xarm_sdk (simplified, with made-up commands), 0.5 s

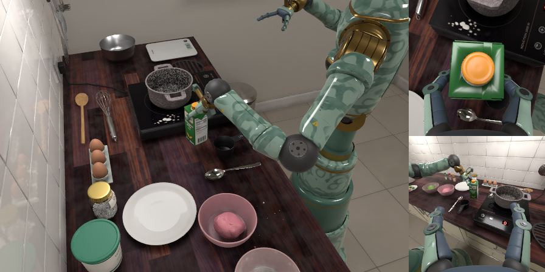R 317 -89 313, 31 92 -24, 95 -32 2, 83, tips 0 -50 96, 0 49 97. L 408 267 151, 50 -28 -82, -49 -87 0, 48, tips 0 29 96, 0 -29 97. Camera 44 940 773, 33 -65 -68, -89 -45 0
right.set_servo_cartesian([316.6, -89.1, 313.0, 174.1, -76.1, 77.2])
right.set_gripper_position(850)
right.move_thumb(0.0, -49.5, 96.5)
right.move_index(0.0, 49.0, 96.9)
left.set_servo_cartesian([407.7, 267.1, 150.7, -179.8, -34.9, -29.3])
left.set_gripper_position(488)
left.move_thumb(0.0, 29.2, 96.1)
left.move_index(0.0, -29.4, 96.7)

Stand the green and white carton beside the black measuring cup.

right.set_servo_cartesian([316.1, -88.2, 312.6, 173.8, -76.1, 77.6])
right.set_gripper_position(838)
right.move_thumb(0.0, -45.5, 96.5)
right.move_index(0.0, 44.0, 96.9)
left.set_servo_cartesian([412.3, 253.5, 102.7, -179.6, -34.9, -30.3])
left.set_gripper_position(340)
left.move_thumb(0.0, 7.2, 91.1)
left.move_index(0.0, 2.8, 86.7)
